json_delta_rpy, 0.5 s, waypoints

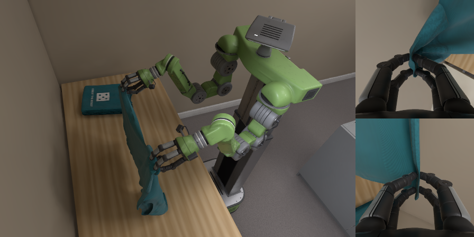R 637 -176 1324, 91 0 -42, 42 0 91, 0, tips 19 -2 147, 18 14 148, -18 12 148, -18 -4 145. L 639 309 1403, 91 -1 -42, -42 0 -91, 0, tips 18 2 146, 18 -14 148, -18 -7 148, -18 8 147. Base. Camera 786 706 2100, -31 -60 -74, -92 37 8

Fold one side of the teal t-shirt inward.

{"right": {"position": {"x": 30.5, "y": 0.0, "z": 89.4}, "rotation": {"roll": -0.1, "pitch": -8.6, "yaw": 0.0}, "thumb": {"thumb_x": -0.1, "thumb_y": 26.8, "thumb_z": -16.9}, "index": {"index_x": 0.0, "index_y": -40.0, "index_z": -24.5}, "middle": {"middle_x": 0.0, "middle_y": -38.2, "middle_z": -24.6}, "ring": {"ring_x": 0.0, "ring_y": 33.7, "ring_z": -23.7}}, "left": {"position": {"x": 30.4, "y": 0.1, "z": 88.7}, "rotation": {"roll": -0.1, "pitch": -8.6, "yaw": -0.1}, "thumb": {"thumb_x": 0.0, "thumb_y": -26.4, "thumb_z": -17.2}, "index": {"index_x": 0.0, "index_y": 39.5, "index_z": -24.4}, "middle": {"middle_x": 0.0, "middle_y": 39.8, "middle_z": -28.2}, "ring": {"ring_x": 0.0, "ring_y": -36.8, "ring_z": -24.2}}, "base": {"forward": -0.2, "left": 0.0, "turn_left": 0.0}}
